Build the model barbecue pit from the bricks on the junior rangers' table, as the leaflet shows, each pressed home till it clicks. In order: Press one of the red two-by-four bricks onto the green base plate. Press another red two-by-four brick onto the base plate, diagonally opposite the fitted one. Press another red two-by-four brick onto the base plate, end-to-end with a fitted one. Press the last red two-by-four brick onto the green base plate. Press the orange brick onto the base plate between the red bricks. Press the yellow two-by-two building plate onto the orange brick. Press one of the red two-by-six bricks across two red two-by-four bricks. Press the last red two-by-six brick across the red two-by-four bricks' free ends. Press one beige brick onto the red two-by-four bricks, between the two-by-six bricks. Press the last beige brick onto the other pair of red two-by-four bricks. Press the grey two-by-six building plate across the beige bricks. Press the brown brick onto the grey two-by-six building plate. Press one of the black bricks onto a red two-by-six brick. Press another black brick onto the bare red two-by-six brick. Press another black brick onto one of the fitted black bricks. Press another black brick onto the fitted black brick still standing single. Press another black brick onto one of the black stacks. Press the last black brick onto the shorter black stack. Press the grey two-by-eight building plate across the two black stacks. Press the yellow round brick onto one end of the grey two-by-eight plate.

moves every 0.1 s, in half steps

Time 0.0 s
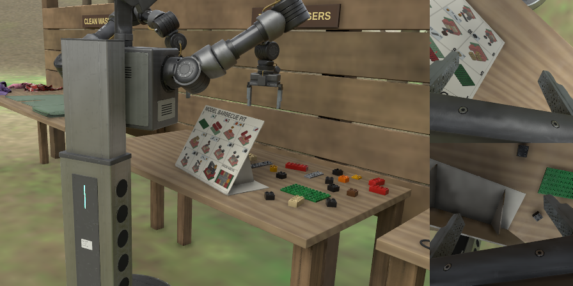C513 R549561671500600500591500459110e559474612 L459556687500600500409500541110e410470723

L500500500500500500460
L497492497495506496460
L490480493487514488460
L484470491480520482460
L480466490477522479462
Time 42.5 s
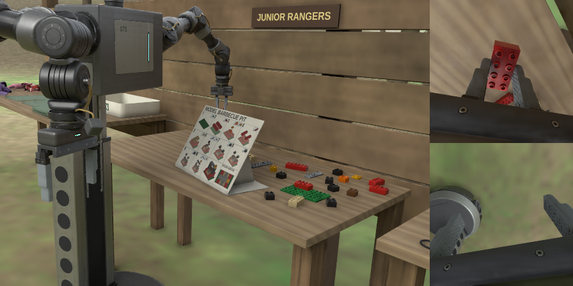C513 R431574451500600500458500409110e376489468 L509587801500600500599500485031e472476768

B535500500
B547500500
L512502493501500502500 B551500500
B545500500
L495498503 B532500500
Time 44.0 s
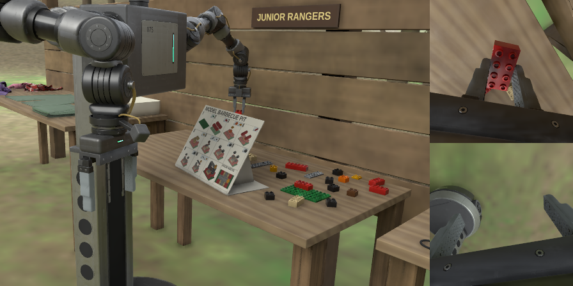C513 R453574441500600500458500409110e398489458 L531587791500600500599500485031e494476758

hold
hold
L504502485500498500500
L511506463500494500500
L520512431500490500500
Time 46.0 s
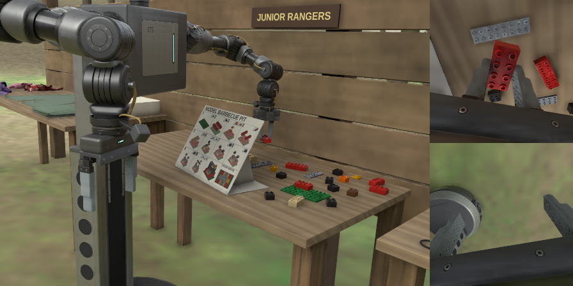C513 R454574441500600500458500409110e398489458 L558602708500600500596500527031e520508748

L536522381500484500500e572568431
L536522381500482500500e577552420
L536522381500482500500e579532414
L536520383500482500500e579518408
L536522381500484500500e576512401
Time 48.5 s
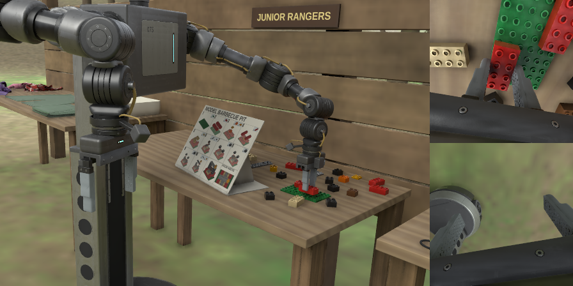C513 R454574441500600500458500409110e398489458 L587626615500600500573500568031e557530660

L498520499
L500514500
L500510500
L498510499
L499512502
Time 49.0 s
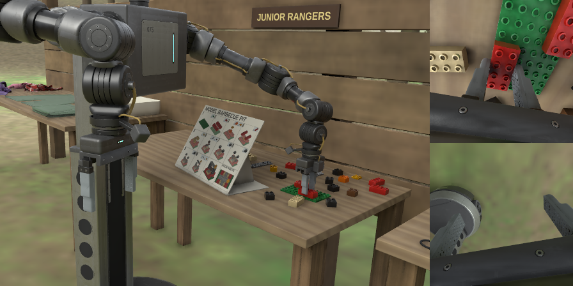C513 R454574441500600500458500409110e398489458 L587629615500600500573499568031e556532659

L499518502
L499524502
L499526502
L499524502
hold
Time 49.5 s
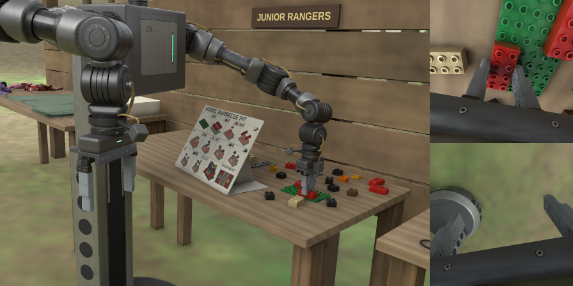C513 R453574441500600500458500409110e398489458 L587630615501600500573499568031e556533658

L499524502
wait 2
L499512502
L499502502500500500510
L499500502500500500508
hold
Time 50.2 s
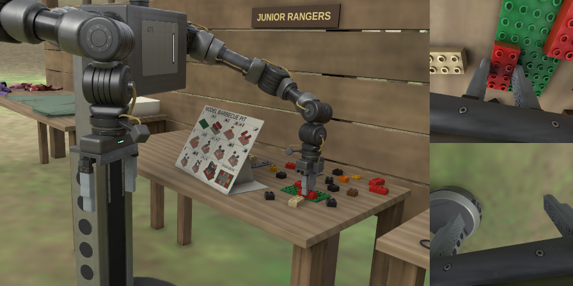C513 R454574441500600500458500409110e398489458 L587630615501600500573499568031e556533659

hold
L498494499
L499472502
L504450509499500502513
L511436541
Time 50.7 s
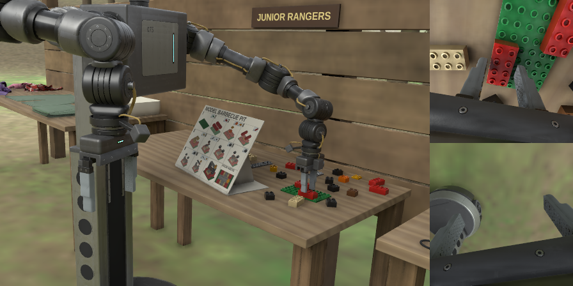C513 R454574441500600500458500409110e398489458 L587625615501600500573500568042e557530661

L519438578
L523448607e512462601
L526458618e506464602
L526466620e501464596
L527468616e495470590
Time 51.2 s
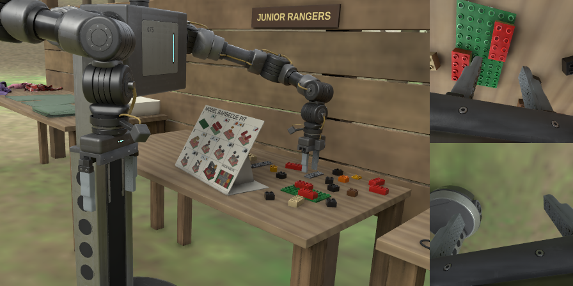C513 R454574441500600500458500409110e398489458 L592614639500600500573500568052e559522683

L524472598
L518478580
L509488546
hold
hold
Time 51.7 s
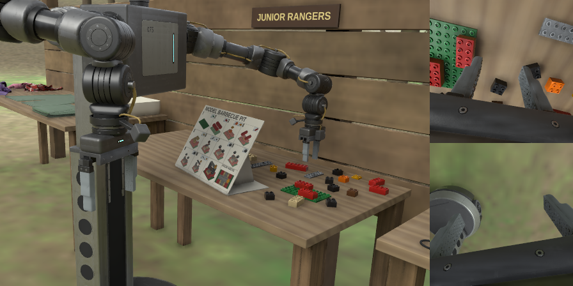C513 R454574441500600500458500409110e398489458 L596609655500600500573500568052e557518695

hold
hold
B503500500
B513500500
B528500500
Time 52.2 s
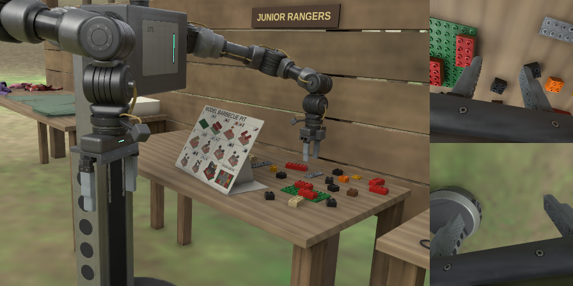C513 R455574441500600500458500409110e400489457 L597609654500600500573500568052e559518694

B543500500
B554500500
B561500500
B563500499
B562500499
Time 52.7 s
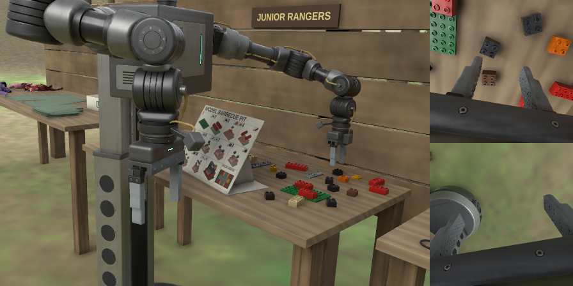C513 R480574429500600500458500409110e425489446 L622609642500600500573500568052e584518683

B555500500
B546500500
B533500500
B518500500
B506500494
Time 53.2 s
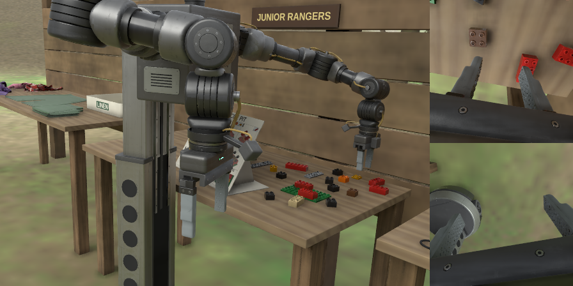C513 R500575420499600500458500409110e443489437 L642610633499600500573500568052e603518674

B500500479
R491498502 L496496501 B499500460
L500498494 B499500447
B500500447
R499502498 B500500457
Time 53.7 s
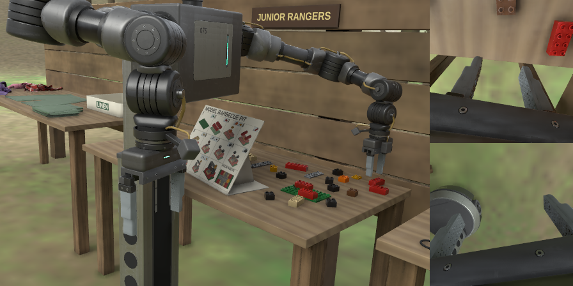C513 R474574418500600500446500416110e422489442 L644609610500600500582500558052e612518655

R499498502 B500500476
R503494505
R507496504 L502502509
R506498502
hold
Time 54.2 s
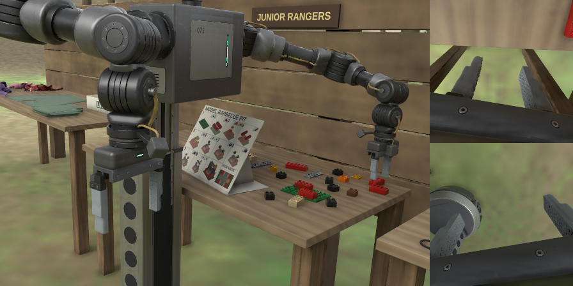C513 R467574418500600500443500418110e416489444 L645609603500600500584500554052e614518650

hold
hold
hold
hold
hold
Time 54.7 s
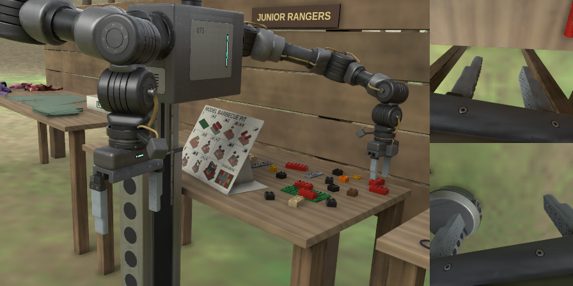C513 R467574418500600500443500418110e416489444 L645609603500600500584500554052e614518650

hold
hold
L508502517500496500500
L518508539500494500500
L532514563500488500500
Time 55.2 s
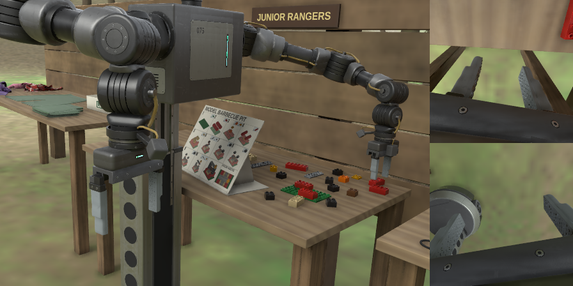C513 R467574418500600500443500418110e416489444 L646610606500600500583500556052e614518652

L540518578500486500500
L545520590500482500500
L544520592500482500500
L544522592500482500500
L542524587500484500500
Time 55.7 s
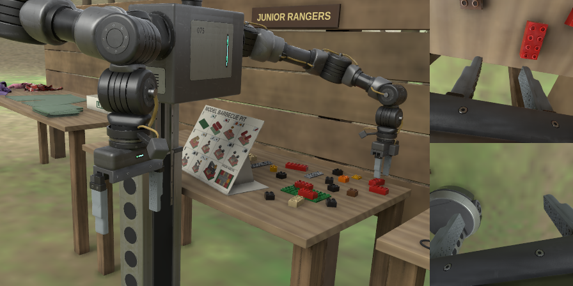C513 R467574418500600500443500418110e416489444 L656614626499600500575501566052e612520659

L533528566501488498500
L521530543501490498500
L509522519
L504510507
hold
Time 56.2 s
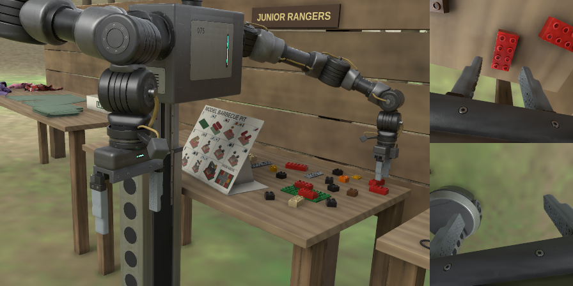C513 R467574418500600500443500418110e416489444 L660620636500600500570500571052e611523659

hold
L496530505
L495558511500498500493
L493564510
L498542506
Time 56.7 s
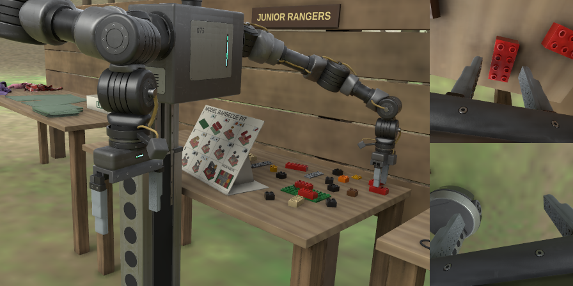C513 R467574418500600500443500418110e416489444 L660628637500600500569500572047e610527656

L500524500
L500516500
hold
hold
hold
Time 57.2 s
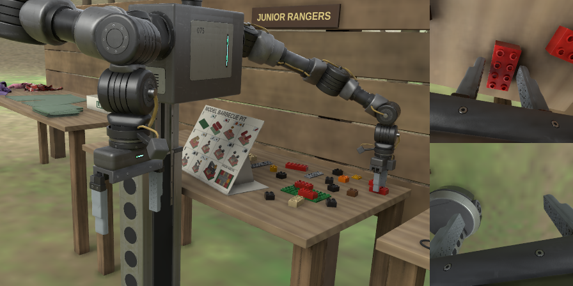C513 R467574418500600500443500418110e416489444 L660631637500600500569500572045e610530653

L499500502500500500460
L499500502500500500460
L500500500500500500460
L500500500500500500463
hold
hold
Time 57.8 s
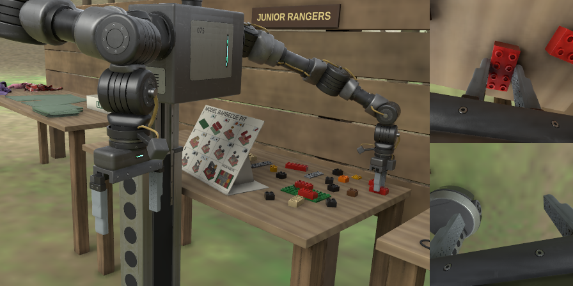C513 R467574418500600500443500418110e416489444 L660631637500600500569500572031e610530653

L496488499
L492466500
L468452497e501460569
L433452495
L398464491500502500500
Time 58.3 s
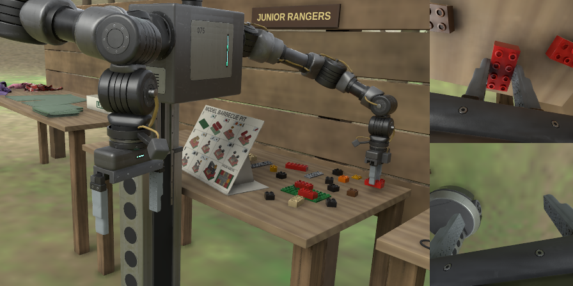C513 R467574418500600500443500418110e416489444 L652624636501600500569499572031e609524665

L382476489
L379486488499504502500
L379490488
L379490486
L377490487499502502500
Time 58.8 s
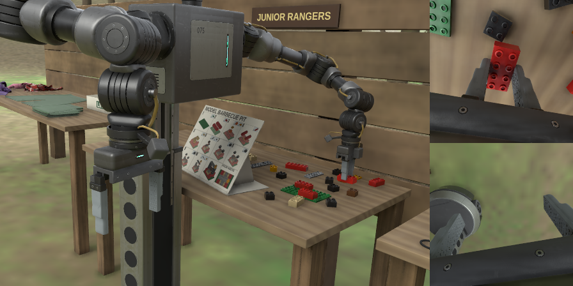C513 R467574418500600500443500418110e416489444 L624620633501600500571499571031e604522682

L377490487e488496526
L379490488499502502500
L379490488499502502500
L377492487499504502500
L379492486
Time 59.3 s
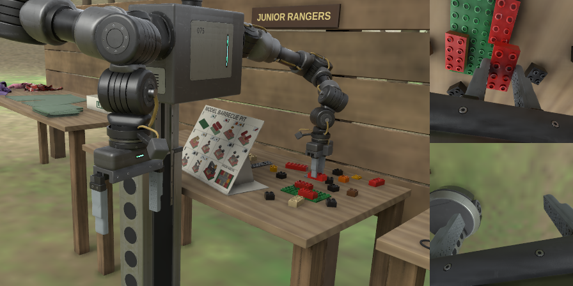C513 R467574418500600500443500418110e416489444 L595618630501600500572500569031e601523685

L383492487
L397500489500502500500
L423514492
L454524495
L480522498
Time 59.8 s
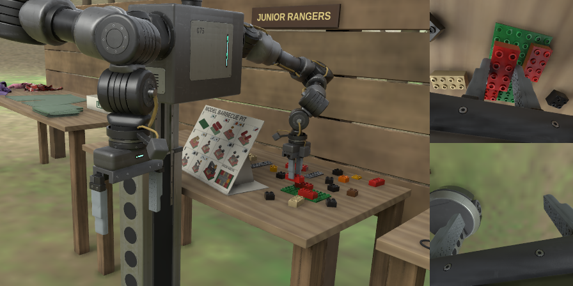C513 R467574418500600500443500418110e416489444 L576620628501600500573500568031e601530680

L494514500
L500508500
L500504500
hold
hold
L501510498
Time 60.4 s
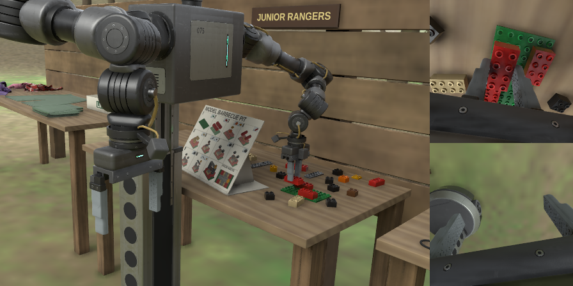C513 R467574418500600500443500418110e416489444 L576621628500600500573500568031e601532680

L499520496
L499526496502502501500
L501524498
L502522499
L502520499
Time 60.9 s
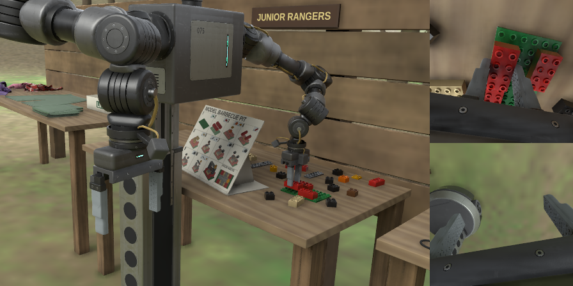C513 R467574418500600500443500418110e416489444 L576626627500600501574499568031e600535679

L501514498
L501510498
L500508500
L500508500
L500510500
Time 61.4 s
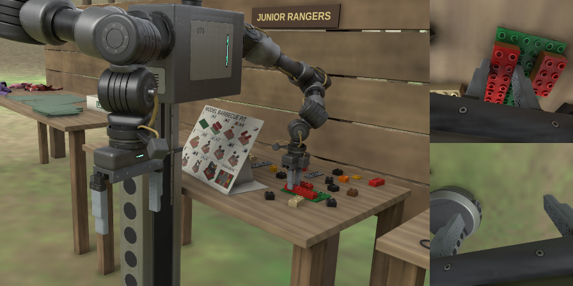C513 R467574418500600500443500418110e416489444 L576629627500600501574499568031e599536679

L500516500
L500522500
L500526500
L500522500
hold
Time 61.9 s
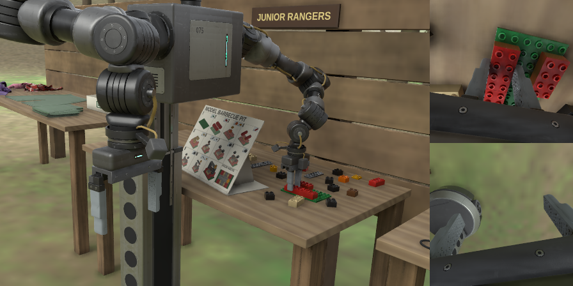C513 R467574418500600500443500418110e416489444 L576630627501600501574499568031e599537679

hold
hold
L500510500e502498499
L500500500499500502510
L500500500499500502508
hold
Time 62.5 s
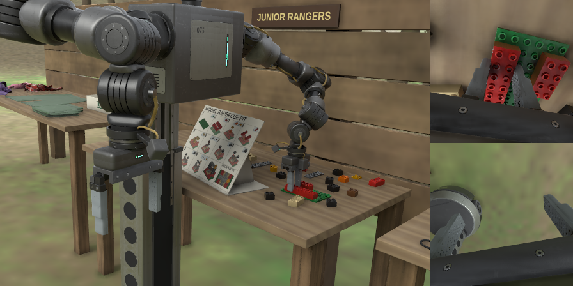C513 R467574418500600500443500418110e416489444 L576630627500600500574499568031e599536678

L498498501
L498494501
L500474500500502500500
L508452502500506500513
L538442513500524500500
